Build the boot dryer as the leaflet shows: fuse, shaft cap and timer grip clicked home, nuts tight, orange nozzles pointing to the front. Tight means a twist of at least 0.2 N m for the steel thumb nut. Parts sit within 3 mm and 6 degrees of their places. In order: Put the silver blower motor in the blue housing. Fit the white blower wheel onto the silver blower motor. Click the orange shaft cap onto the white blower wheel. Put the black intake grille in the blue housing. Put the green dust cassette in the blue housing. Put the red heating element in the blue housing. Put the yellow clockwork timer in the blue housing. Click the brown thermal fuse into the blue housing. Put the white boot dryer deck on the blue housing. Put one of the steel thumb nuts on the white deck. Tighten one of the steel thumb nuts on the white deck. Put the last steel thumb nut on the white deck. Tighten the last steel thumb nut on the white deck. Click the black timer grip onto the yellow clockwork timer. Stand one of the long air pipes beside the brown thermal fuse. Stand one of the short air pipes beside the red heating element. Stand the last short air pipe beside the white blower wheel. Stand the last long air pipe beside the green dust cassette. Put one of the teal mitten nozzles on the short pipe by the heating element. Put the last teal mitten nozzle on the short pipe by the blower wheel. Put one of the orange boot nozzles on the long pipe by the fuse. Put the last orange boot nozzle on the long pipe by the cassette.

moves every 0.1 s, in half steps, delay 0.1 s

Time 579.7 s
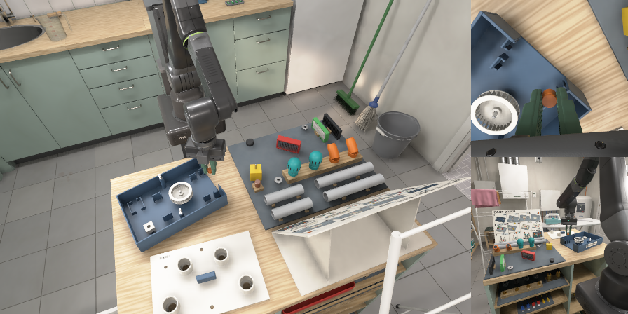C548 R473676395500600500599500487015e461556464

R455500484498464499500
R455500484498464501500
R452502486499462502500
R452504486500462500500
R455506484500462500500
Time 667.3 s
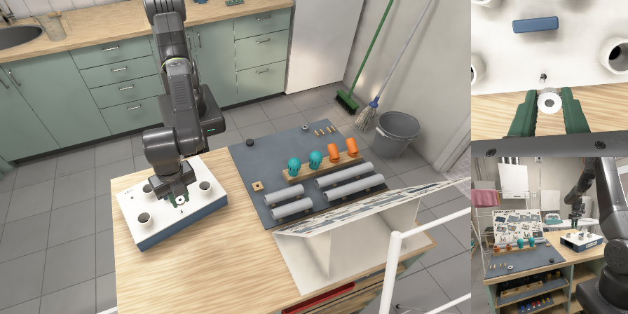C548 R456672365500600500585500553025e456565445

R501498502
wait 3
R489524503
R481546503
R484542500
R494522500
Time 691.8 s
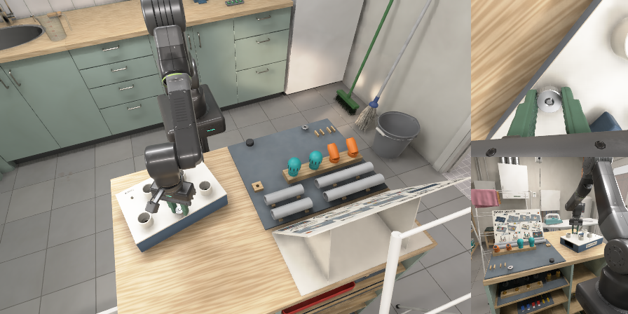C548 R453685365500600500406500535026e456569439

R499500502501608498500
R499500502501608498500
R499500502500608500500
R499500502500608500500
R499500502500608500500
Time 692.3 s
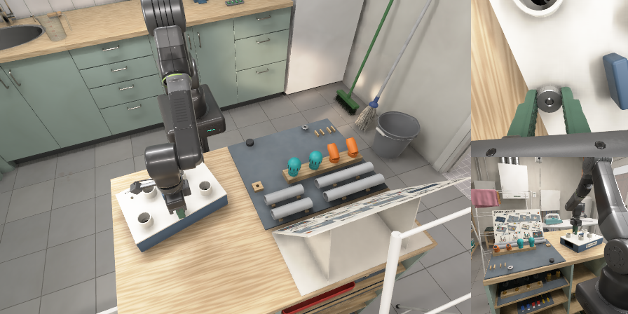C548 R453685365500600500479500598026e456570439

R499500502500608500500
R499500504500608500500
R499500504500608500500
R499500504500608500500
R501500504498608499500
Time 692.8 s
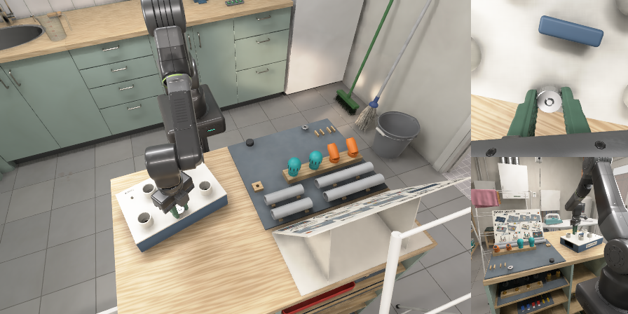C548 R453685365500600500571500571026e456570439

R501500504498608499500
R501500504500608500500
R501500504501608498500
R501500504501608498500
R501500504501608498500
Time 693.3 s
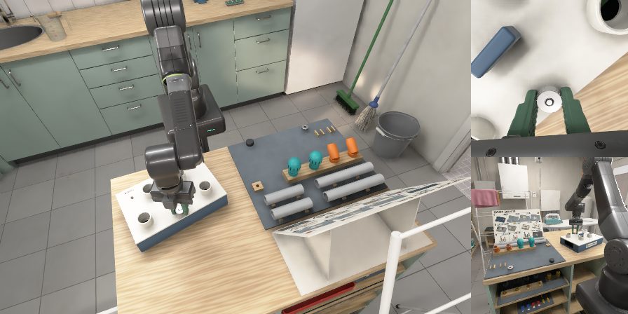C548 R453685365500600500598500478026e456570439

R501500504501608498500
R501500504501608498500
R501500504501608498500
R501500502500608500500
R501500502500608500500
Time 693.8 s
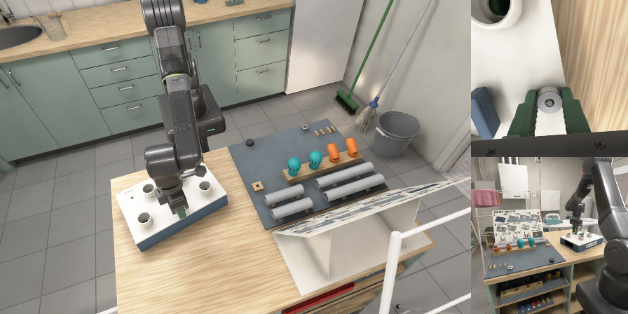C548 R453685365500600500534500406026e456570439

R501498502500608500500
R499498502500464500500
hold
hold
R499498502
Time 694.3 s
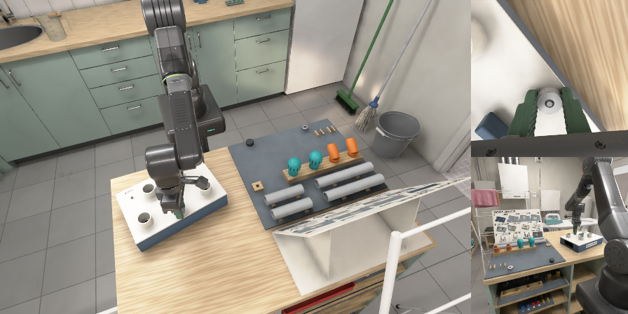C548 R453685365500600500507500400026e456570439

hold
R499498502500514500500
R499496502500544500500
R499496502500568500500
R499496502500578500500
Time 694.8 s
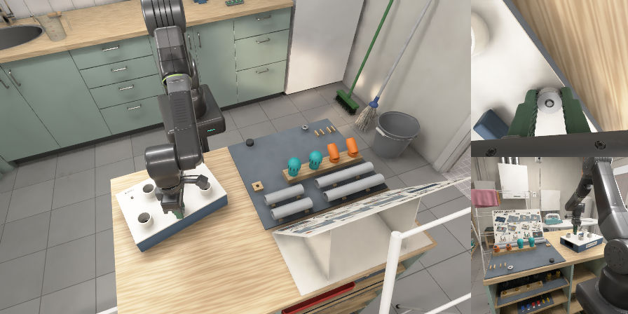C548 R453685365500600500498500400026e456570439

R499496502498578499500
R499498502498576499500
R499498502500562500511
R499498502500534500500
R499498502500512500500
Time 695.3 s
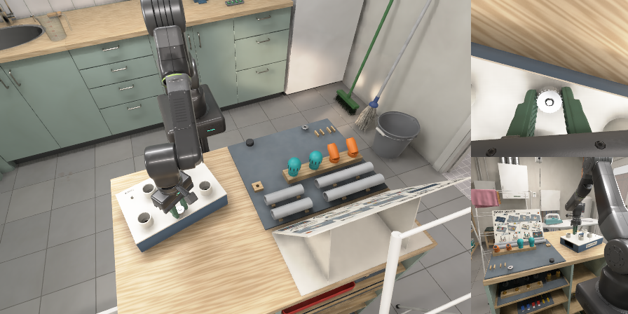C548 R453685365500600500437500423027e456570439

hold
hold
hold
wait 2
R501476502
R505452505500498500500
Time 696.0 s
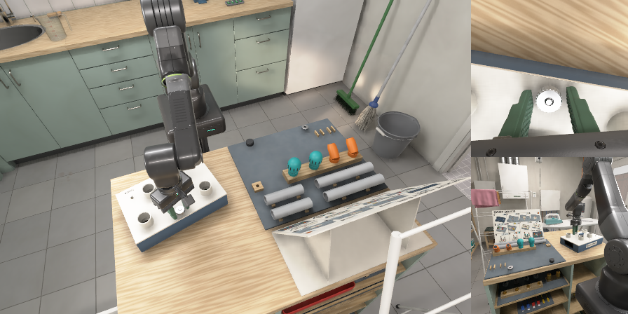C548 R453685365500600500433500426037e456570439

R521436522500488500500
R539436539500476500504
R555454551500468500500
R564480558500464500500
R565498560500462500500
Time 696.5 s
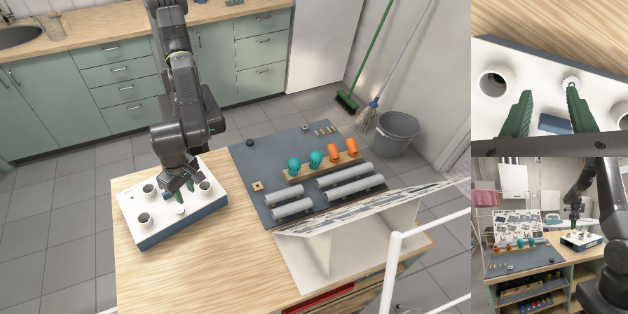C548 R460671372500600500445500417037e457562450

R565502560500460500500
R565506560500460500500
R565510560500462500500
R563510562500462500500
R563510562500462500500
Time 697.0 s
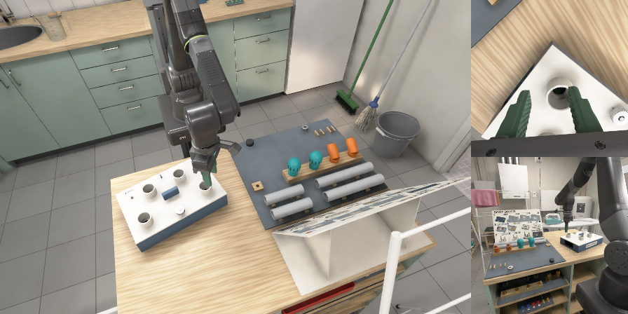C548 R478672388499600500478499402041e463558461

R563510560501462498500
R565510560501462498500
R563512562502462501500
R563512560502462501500
R563510560501462498500
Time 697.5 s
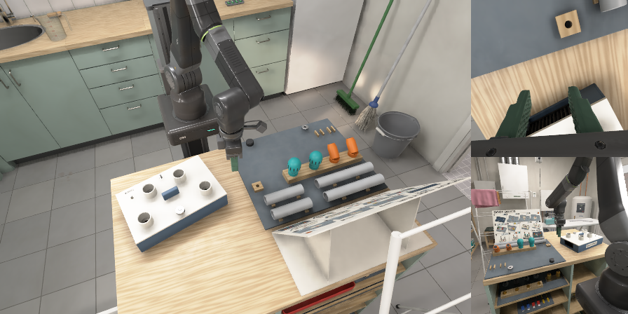C548 R495675404499600500514500401041e469556469

R563510560501462498500
R563510560500462500500
R565510560500462500500
R563510562501462498500
R563510560501462498500
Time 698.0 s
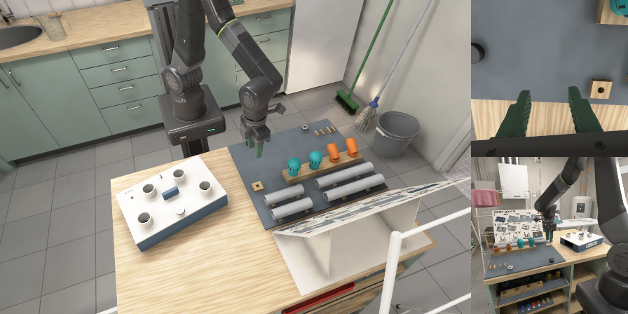C548 R513679420499600499548500412041e476556475

R563512560502462501500
R563512560502462501500
R563512560501462498500
R563510560501462498500
R561510559501462498500
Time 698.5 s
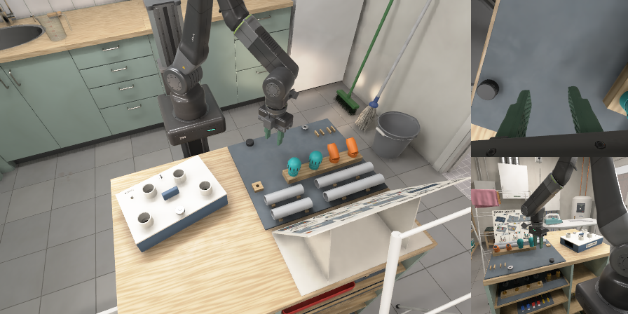C548 R530682436499600499576500435041e484557481

R561510559501462498500
R563512560500462500500
R563512560500462500500
R561516559502462499500
R562516557502462499500
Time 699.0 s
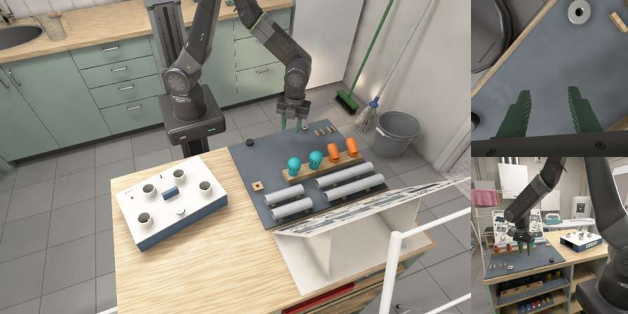C548 R548685452499600499594500466041e494560488

R558522554500464500500
R553526551500468500500
R538530537501476498500
R521528522501486498500
R508516508
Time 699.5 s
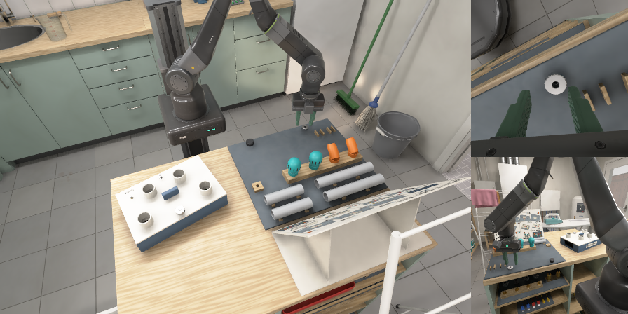C548 R562692465499600499600501496041e505566493

R501506502
hold
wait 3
R496498499
hold
R496498499
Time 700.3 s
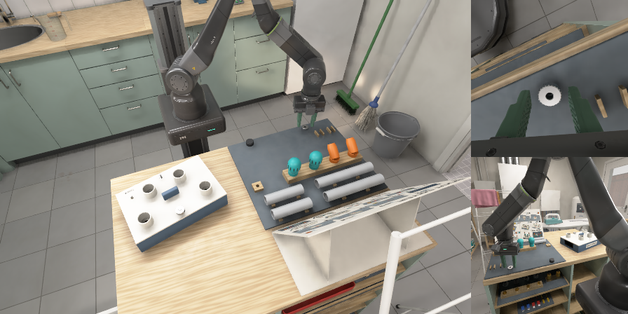C548 R564695466500600500600500498041e507567493

hold
R498498499
hold
R498500499
R499506498
R501508498
R501510498
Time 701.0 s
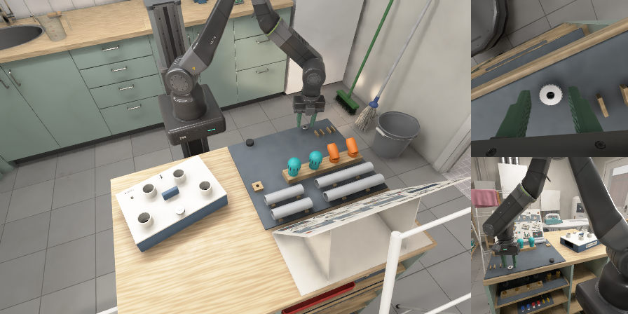C548 R563695466500600500600500498041e507568493

R498510499
R498510499
R498508499
R498508499
R498506499
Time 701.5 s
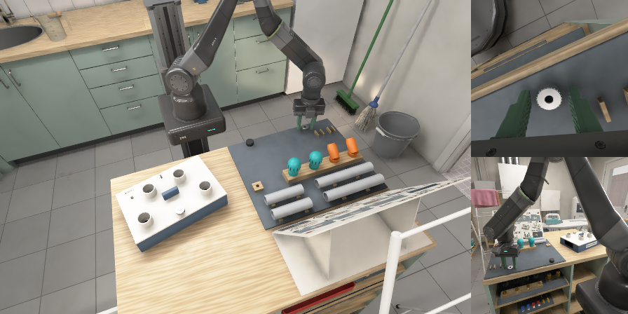C548 R564698466500600500600500498041e509569493

hold
hold
R498498501500500500471
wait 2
R498500499
hold
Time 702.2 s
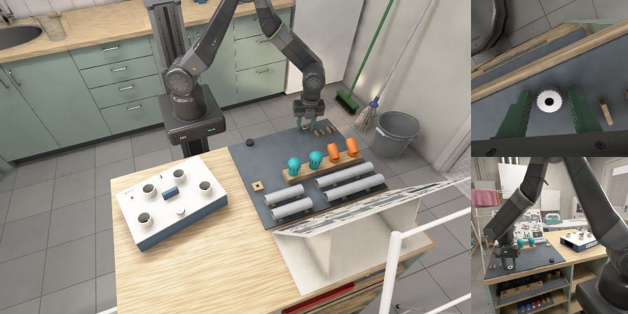C548 R564699466500600500600500498033e510570492

hold
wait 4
R498486499
R496470499
R489446495501498498500
R474432489500496500500
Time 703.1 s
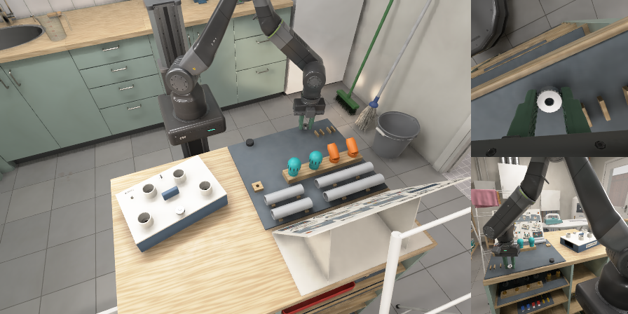C548 R564696465500600500600500498026e508568493

R447438474500494500500
R421456461500490500500
R405474453502488501500
R403484452499488502500
R403490450499488502500
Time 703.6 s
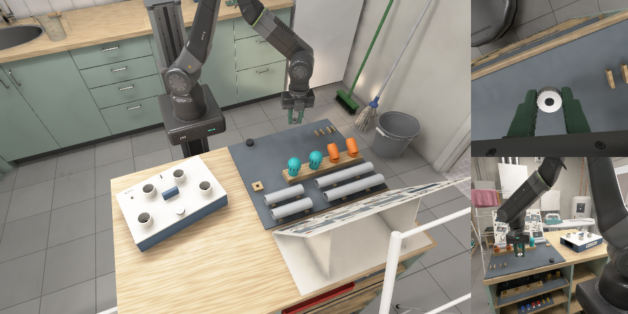C548 R548683458501600500600499505026e491558491

R401490450499488502500
R399490451499488502500
R401488452498488499500
R401490450498488499500
R401490450499486502500
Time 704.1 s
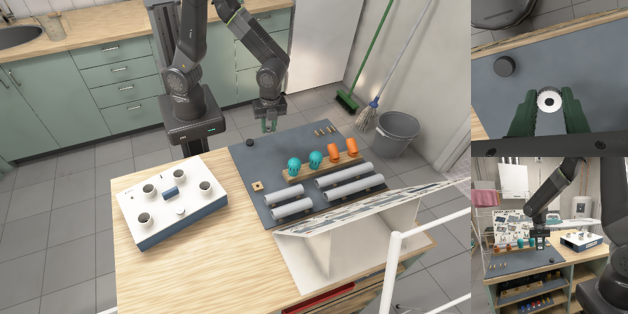C548 R522680444501600500599499516026e476553487

R401490450499486502500
R401490450499488502500
R401490452499488502500
R401488450499488502500
R401490450498488501500
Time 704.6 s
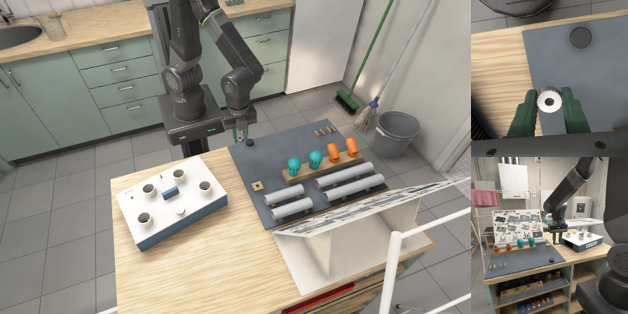C548 R496678431501600501596499528026e464550484

R401490450498488501500
R401490450499488502500
R402490448499486502500
R401490450499486502500
R401488450499488502500
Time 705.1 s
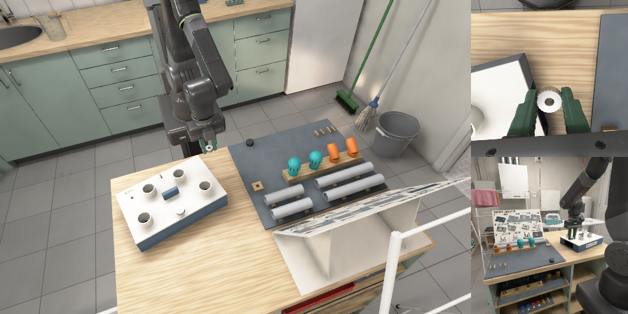C548 R470675417501600501592499539026e456550480

R401490450499488502500
R404490448498488501500
R409490452499488502500
R418490458499490502500
R436494467499492502500
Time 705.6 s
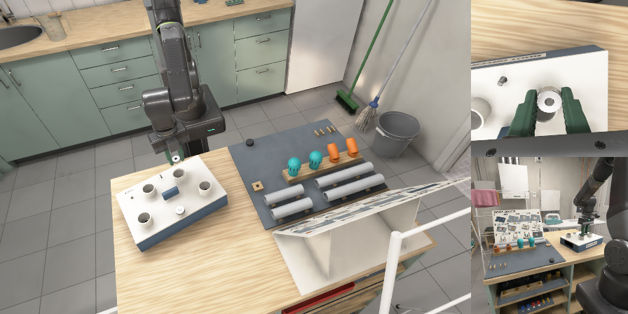C548 R445673404501600500587499549026e449551472

R457496476499494502500
R478496488
hold
hold
hold
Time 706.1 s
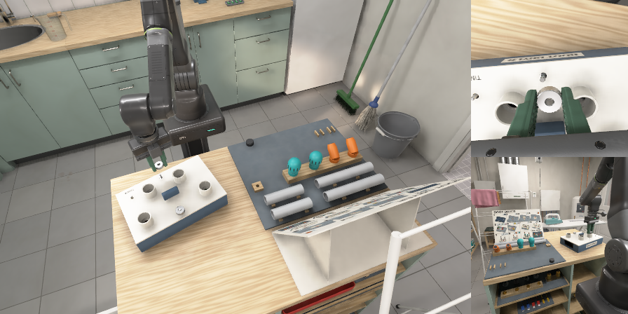C548 R434672399500600500585500553026e446553468

hold
hold
R503500503
hold
hold
hold
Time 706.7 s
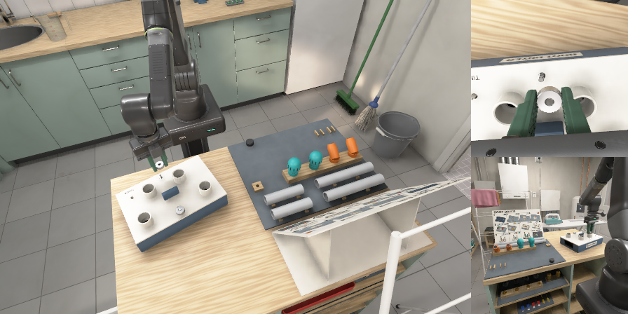C548 R435672399500600500585500553026e446553468

R487524501
R479546501
R484542500
R496524501
R499514502
